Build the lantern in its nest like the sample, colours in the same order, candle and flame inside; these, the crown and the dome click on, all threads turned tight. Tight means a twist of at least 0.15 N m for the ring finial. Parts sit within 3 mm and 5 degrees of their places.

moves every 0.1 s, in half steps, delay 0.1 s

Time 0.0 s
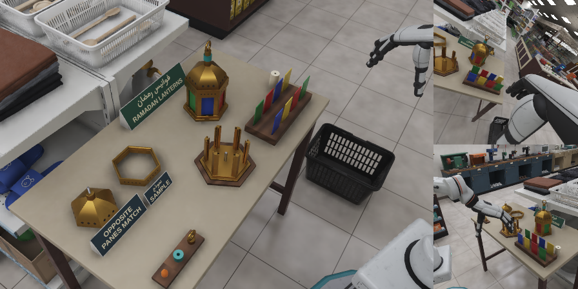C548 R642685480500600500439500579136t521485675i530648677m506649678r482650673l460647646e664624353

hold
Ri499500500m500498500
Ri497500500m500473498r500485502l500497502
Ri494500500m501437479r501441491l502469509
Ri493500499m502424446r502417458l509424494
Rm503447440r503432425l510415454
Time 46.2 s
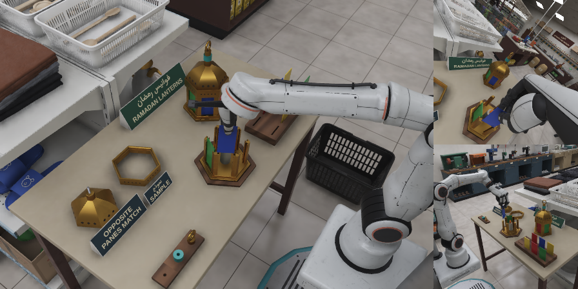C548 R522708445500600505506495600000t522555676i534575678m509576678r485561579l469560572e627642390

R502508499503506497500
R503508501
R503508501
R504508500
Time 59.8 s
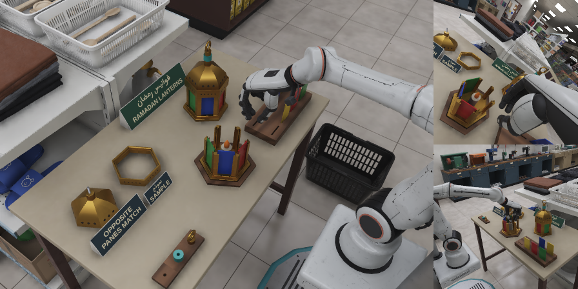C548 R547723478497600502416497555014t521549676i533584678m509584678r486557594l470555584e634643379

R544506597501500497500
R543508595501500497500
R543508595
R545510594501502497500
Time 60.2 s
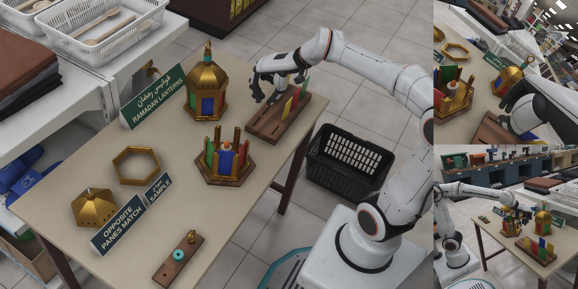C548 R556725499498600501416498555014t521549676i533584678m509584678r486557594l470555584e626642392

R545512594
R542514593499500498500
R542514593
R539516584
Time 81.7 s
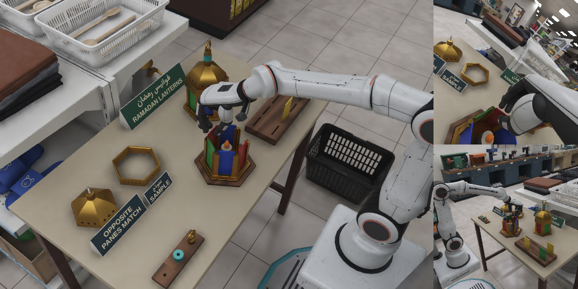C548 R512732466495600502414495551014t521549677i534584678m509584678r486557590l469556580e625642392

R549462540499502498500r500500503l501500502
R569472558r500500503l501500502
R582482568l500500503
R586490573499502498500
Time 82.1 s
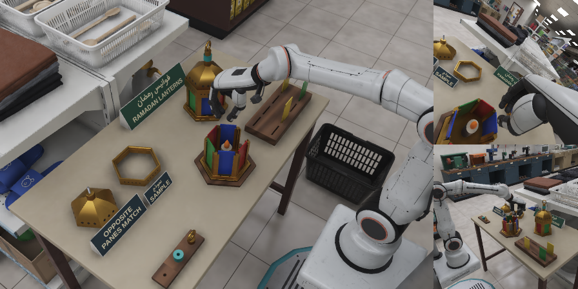C548 R523725476495600502414495551014t521549677i534584678m509584678r486557593l470556583e628642389

R586496573498502496500
R588500572
R588502572498502496500
R588504572
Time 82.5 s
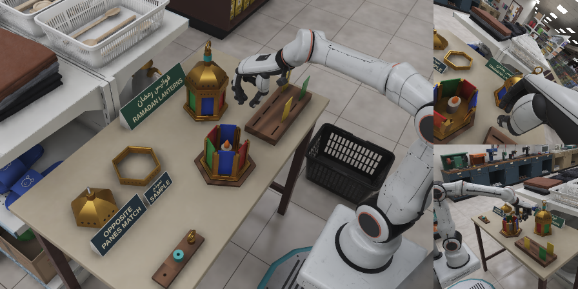C548 R542724492496600501415496552014t521549677i534584678m509584678r486557594l469556584e627642390

R586506573500502496500
R586506573
R585508571500502496500
R585510569
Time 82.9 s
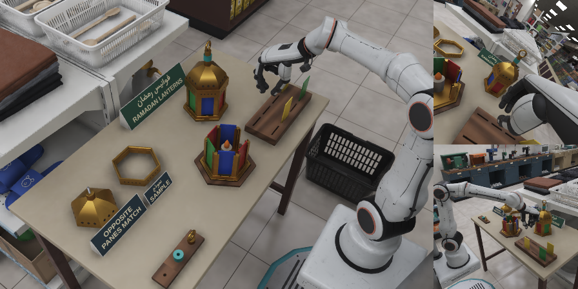C548 R561725508497600501415497553014t521549677i534584678m509584678r486557594l469556584e625642397

R585510571498502496500
R585512571
R585514571
R585514569501502497500
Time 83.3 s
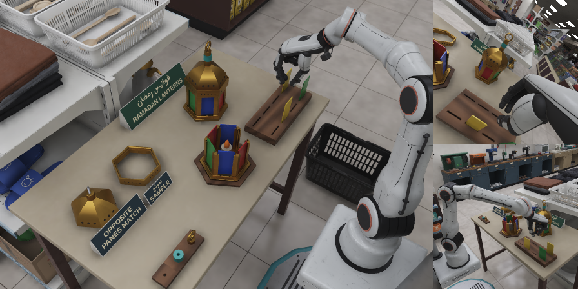C548 R579727524498600500416499553014t521549677i534584678m509584678r486557594l469556584e624644408

R579514565500502496500
R565516553
R546516538
R525514518
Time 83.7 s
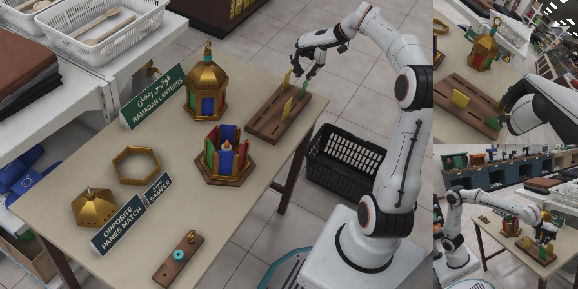C548 R595731537500600499416500554014t521549677i534584678m509584678r486557594l469556584e627648421

R506510504
R499504498
hold
hold
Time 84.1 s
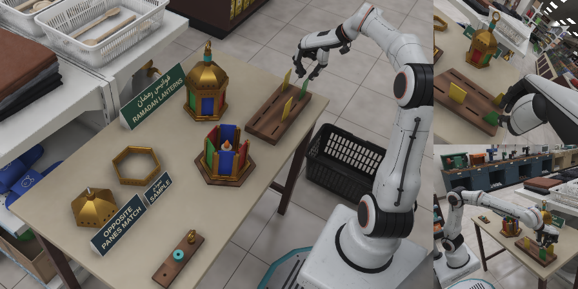C548 R597733539500600499416500554014t521549677i534584678m509584678r486557594l469556584e627649424

hold
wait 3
R498498496
hold
hold
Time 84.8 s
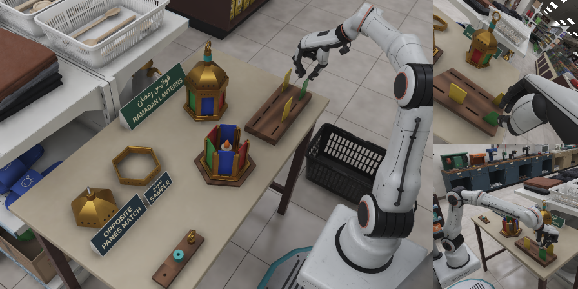C548 R597733539500600500416500554014t521549677i534584678m509584678r486557594l469556584e627649424

hold
R503514497500502500500
R506528493500504500500t500503500i500498501m500496500
R506530493t500505500i500496501m500494500
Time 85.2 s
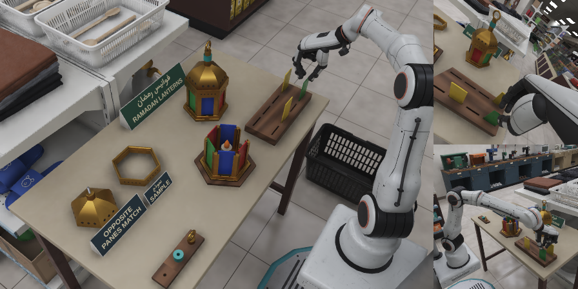C548 R597735538500600500417500555014t521549677i534584678m509584678r486557594l469556584e627649424

R503520497t500505500i500495500m500494500
Rt500505500i500493499m500494499
R499502498t500505500i500493500m500494500
Rt500502500m500499500
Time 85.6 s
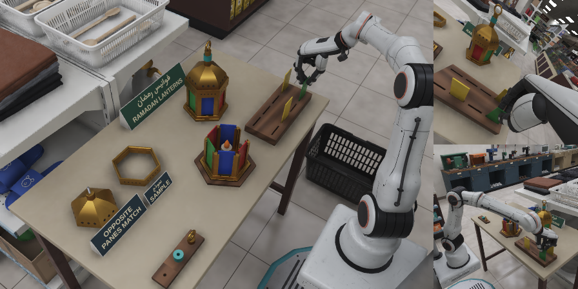C548 R598739538500600500417500556001t521555677i534577679m510576678r486557594l469556584e627649424

Rt500503499i499500499m499499499r500500499
Rt501508497i499499498m499497498r500500496l501500497
Rt501511496i499498498m499495497
Ri499496498r500500496l501501496
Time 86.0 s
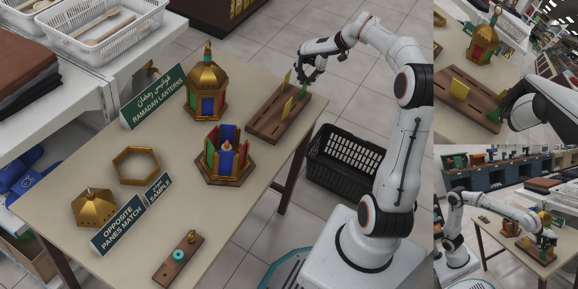C548 R598739538500600500417500556000t521556676i533577678m509576678r486557591l470556582e627649424

Ri499495498m500494497r500500496l501501496
R501494497r500500496
R501478497r500501496l500501497
R499456498500498500500r500501496l500501497
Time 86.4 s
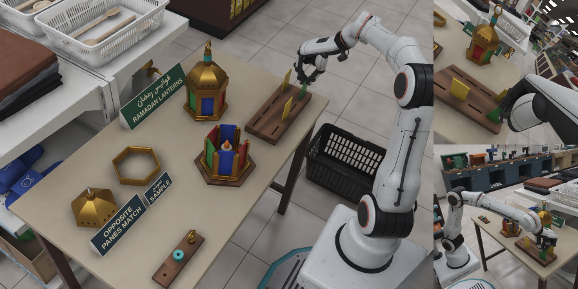C548 R598738538500600499417500556000t521556676i533577678m509576678r486557587l470557578e627649424

R494428492501490502500
R489410483501482502500r499501496l500501497
R474406468500476500500
R459414452498472501500r499501497l500501497
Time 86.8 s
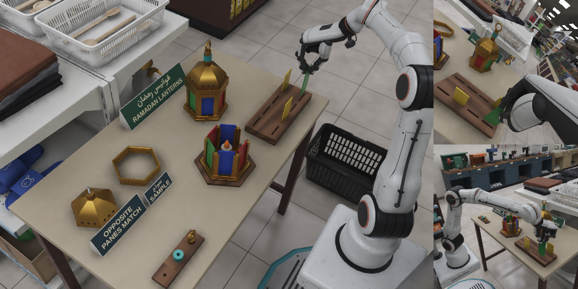C548 R596723536499600501412499548000t521556676i533577678m509576678r486558582l469559574e627648421

R448430437498470501500
R441442429498468501500r500502499
R434454423499470503500
R433464421497470503500
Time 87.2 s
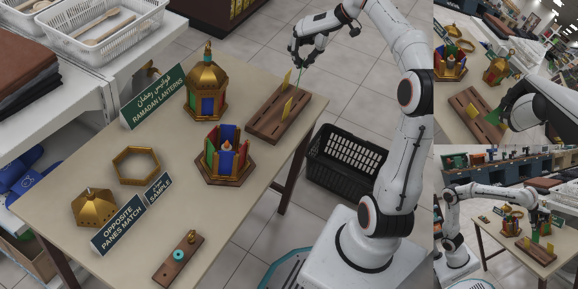C548 R584708522499600501404499527000t521556676i533577678m509576678r486560580l469559572e626646415

R431470416496470502500
R429476417496470502500
R429482417497470503500
R429488417497470503500
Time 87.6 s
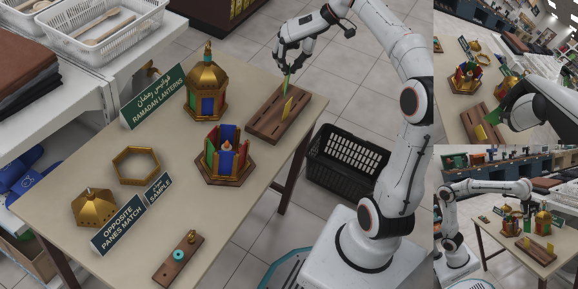C548 R570703505498600501400498505000t521556676i533577678m509576678r486560580l469559572e624644407

R428492415497470503500
R428494415497470503500
R429500417496470502500
R429504417498470501500
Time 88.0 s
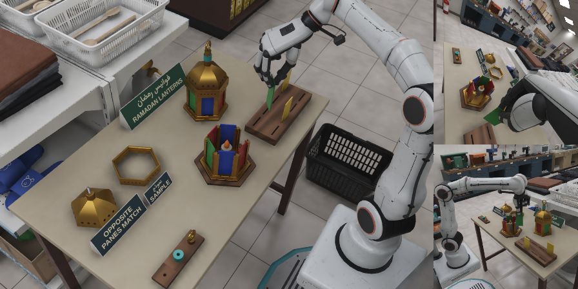C548 R554701487497600500401497483000t521556676i533577678m509576678r486560580l469559572e623643401

R429510417499470503500
R432514420497470503500
R447520435497476503500
R461526453497482503500
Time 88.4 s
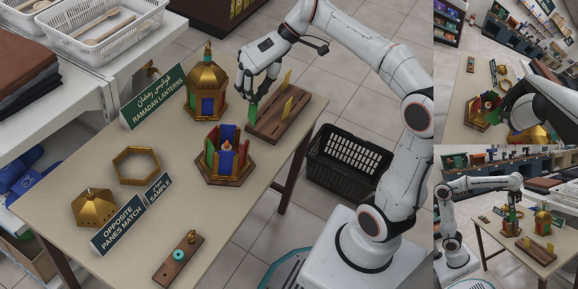C548 R540703470497600499408497462000t521556676i533577678m509576678r486560580l469559572e622643399

R479526474497488503500
R494520490
R501510497
R502502499
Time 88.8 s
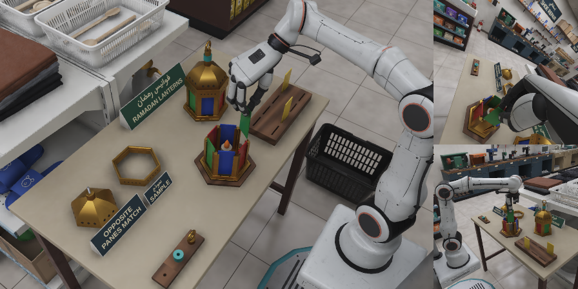C548 R536708465496600498410496456000t521556676i533577678m509576678r486560580l469559572e621643399

hold
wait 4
R503500501
hold
hold
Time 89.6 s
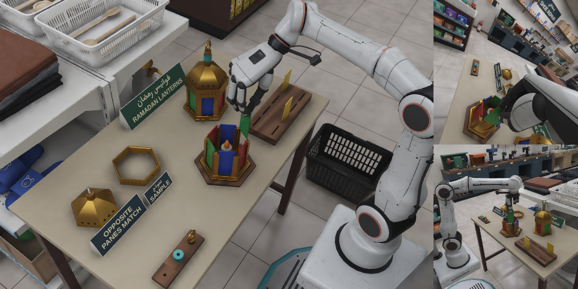C548 R536708465496600497410495456000t521556676i533577678m509576678r486560580l469559572e621643399

hold
R502500499502498499500
R501502497502496499500
R501504497502496499500
R501504497504496498500
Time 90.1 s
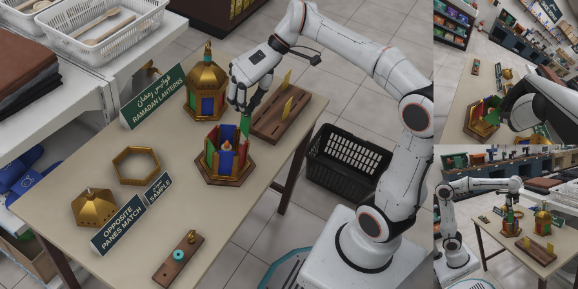C548 R536709465496600498411496455000t521556676i533577678m509576678r486560580l469559572e621643399

R499506498502496499500
R499506498
R502508499
R502508499
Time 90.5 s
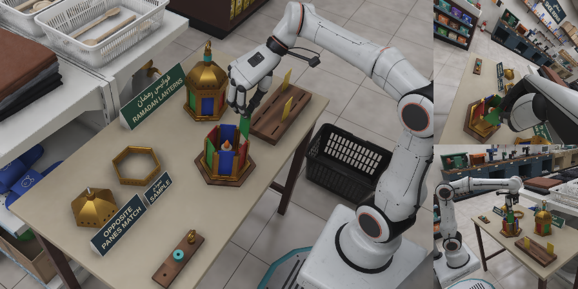C548 R536711465497600499412497452000t521556676i533577678m509576678r486560580l469559572e621643399

R502510499
R502510499
R502506499
hold
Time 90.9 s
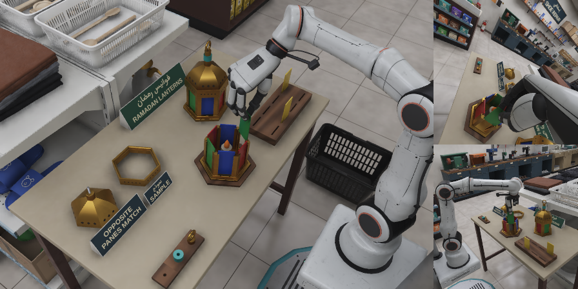C548 R536713465497600499412497452000t521556676i533577678m509576678r486560580l469559572e621643399

hold
R500516500
R500538500
R502562499
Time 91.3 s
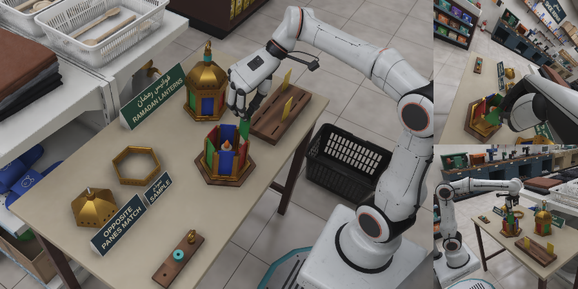C548 R536714465497600499412497452000t521556676i533577678m509576678r486560580l469559572e621643400

R502572499
R502572499
R502562499503498501500t500507498i500497499m499496498r500501499
R502542499t500502500i500499500m500498500
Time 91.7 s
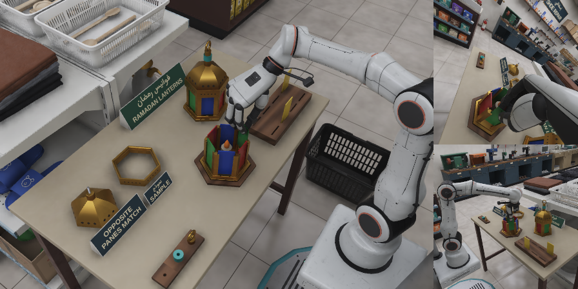C548 R536731465497600499412497452000t521556676i533577678m509576678r486560580l469559572e619643402

R502522499t500499500i500501500m500501500r500499500
R502506499t500499500m500501500r500499500
Rt500498499i500502499m500502499
R502500499t500498500i500503500m500503500
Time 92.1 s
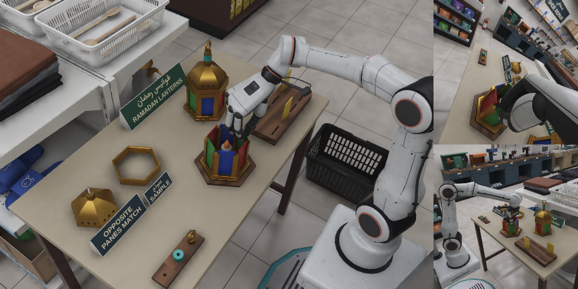C548 R536735465497600500413497452002t521555677i534578678m509577678r486560580l469559572e619643403

Rt500495500i500505500m500506500r500500502l500499502
Rr500499505
Rl501497507
R502490499i500501501r500498509l501498505
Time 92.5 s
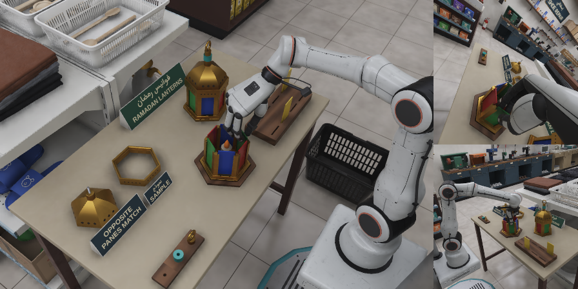C548 R536736465496600500413497452011t521550676i534582677m509583678r486559582l469558574e619643403

R502474499m500501500l501497505
R502462499i500501500r500499507l501498504
R500458500t500499500
R500466500l501500502
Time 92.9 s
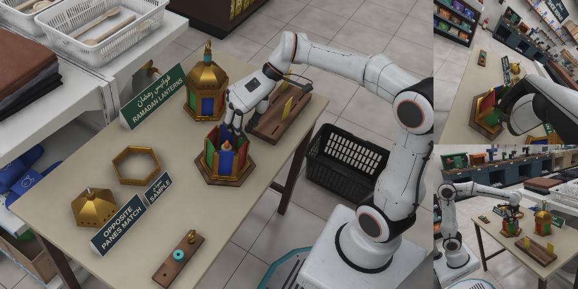C548 R536731465496600500413497452013t521549676i534584678m509584678r486557591l470555581e620643402

R502482499l500501502
hold
Rl500501502
R500500500
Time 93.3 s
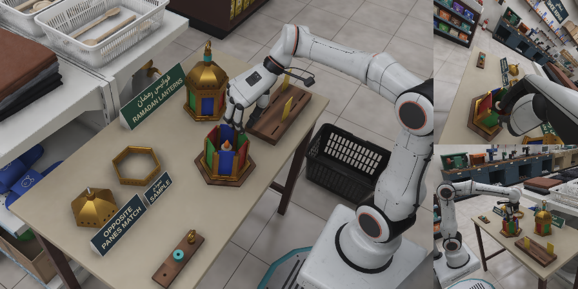C548 R536727465496600500413497452014t521549676i534584678m509584678r486557593l470555584e620643401

hold
hold
Rt500498501i500504501
Rt500477504i502529502m500515502r499500505l500500501
Rt498444499i501565492m500550498r497512536l501498516
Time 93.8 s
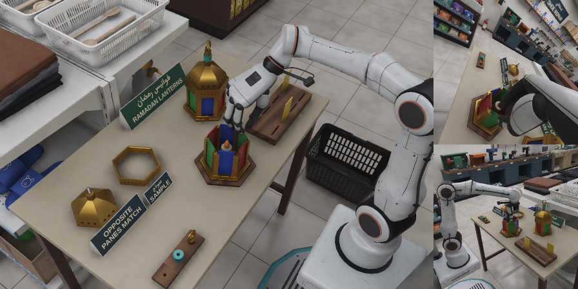C548 R536727465496600500413497452018t521547677i534588679m509585678r486557594l470556585e620643401

Rt499419483i498582476m498573487r495557563l496525555
Rt499427472i496563472m496578471r490610546l489584556
Rt498456475i495531480m497549474r497610509l482618513
Rt501483486i497514489r503561489l488587480
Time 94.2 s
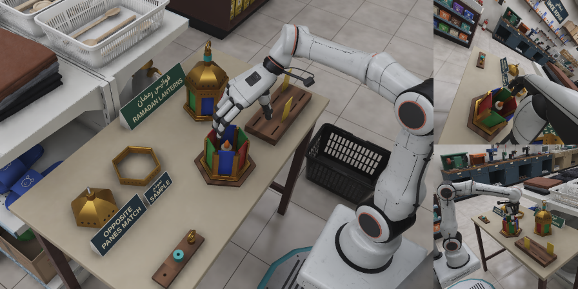C548 R536727465496600500413497452136t520465665i533671659m507661666r479616659l465586644e620643401

Rt502495494m500507494r505521490l498540470
Rt502498497r503509494l502512486
R493496499t501505502i500494506m500495506r501500503l506495506
R474490495500502500500t500510508i500487512m500488512r500491511l504492510
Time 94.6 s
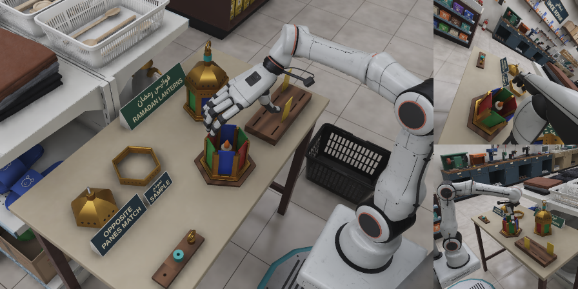C548 R536727465496600500413497452136t521448650i530685648m506685649r482683645l456678618e620643401

R449486491t500512511i500487512m500488512r500489512l503491510
R421486487t500512510i500488511m500488511r500488511l501491509
R402488482500500500500t500511507i500488510m500488510r500487510l501489510
R393492481t500509506i500488510m500488510r500487510l500487510
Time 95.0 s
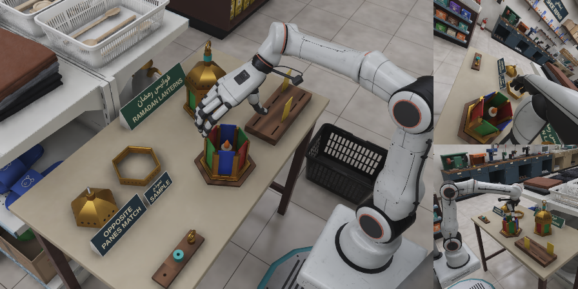C548 R525724463497600500412497452136t521460660i530670662m506671663r483672658l460665632e616644404

R390496480501502502500t500506504i500487509m500487509r500488508l500494505
R391500482501502502500t500503502i500493504m500494503r500495503l500495503
R391504482t500502501i500495502m500495502r500496502
R391510482t500503502
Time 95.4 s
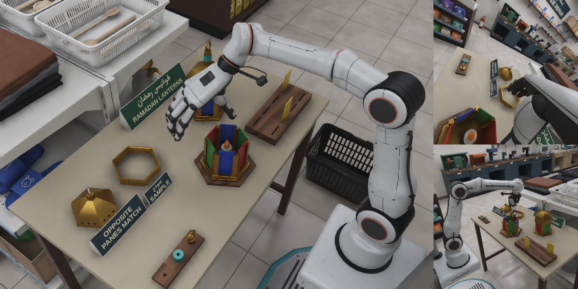C548 R502724459500600500412499453136t522471667i530655673m506656674r483657669l460654641e605647411

R391516482502502504500t500508505i500499501
R391522482t500500499i500499501
R395528482t500501500
R400538483502500504500t500502501
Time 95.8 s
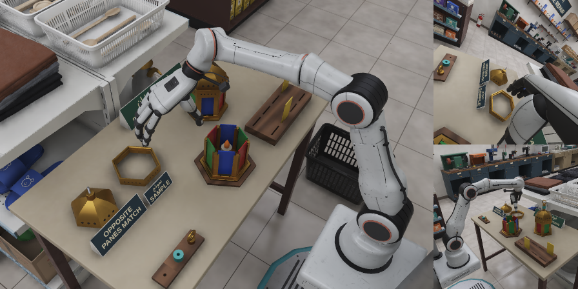C548 R475728455500600500411500454136t521475670i530654674m506654675r483655670l460651642e585658418

R407552484t500507503i500498500m500499500
R417566488502502504500t500510503i500496501m500498500
R434574492t500500501i500501500m500501500
R458576493t500499500i500501500m500501500
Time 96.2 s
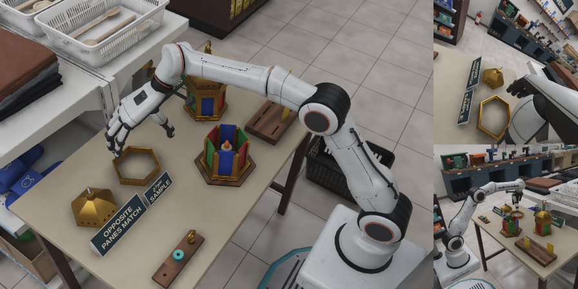C548 R457739452501600500411501454136t522482672i530651675m506653675r483655670l460651642e574667421

R480566498501500502500t500503501i500498501m500499501
R494542500t500499500i500501499m499500500
R501522502
Rm500501500
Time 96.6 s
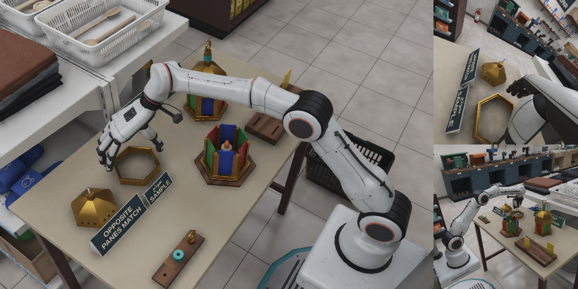C548 R451753451501600500411501455136t521481673i530652675m506653675r483655670l460651642e568673422

hold
hold
hold
hold
R503510501501502502500
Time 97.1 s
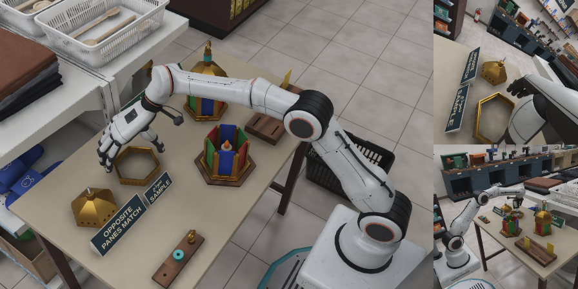C548 R451754451500600500411501455136t521479673i530654674m506654675r483655670l460651642e568673422

R503522501
R503530501498502501500
R503530501t500504502i500499501m500497502r500498501l500497503
R503522501t500506503i500497503m500495503r500496503l500495504
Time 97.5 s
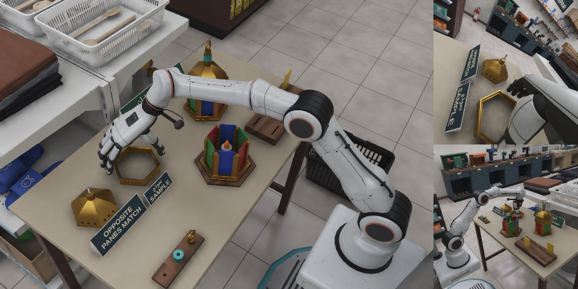C548 R451758451500600500410500456136t521479673i530654674m506654675r483655670l460651642e568673422

R502510499i500496503m500494502
R502504499t500505502i500495503m500494501r500495502l500496502
Rt500501500i500494502m500495500r500494501l500496502
Ri500495502m500495500r500495500l500495503
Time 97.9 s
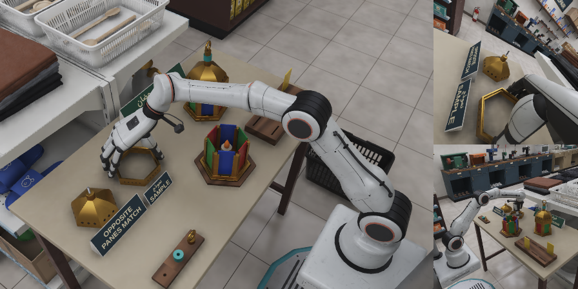C548 R451762451500600500410500456136t521484675i530648677m506646678r483649673l461643648e567674423

Rt500499500m500496500r500496500l500495503
Ri500498501m500495500r499496500l500495502
Ri501500500m500495500r499495500
Ri500501500m500495500r500495500l500495502
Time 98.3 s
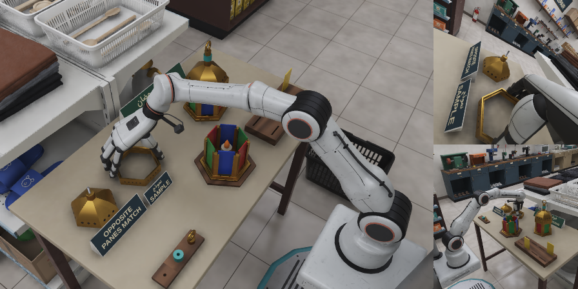C548 R451762451499600500410499456136t521482674i530645678m506641678r482643673l461633653e567674423

Rt500510503i500497501m500499500l499508497
R503494501t500521505i500491502m500497500r500499500
R503478501t500529506i500488503m500494500r500497500
R502454499500502500500m500492501r500496501
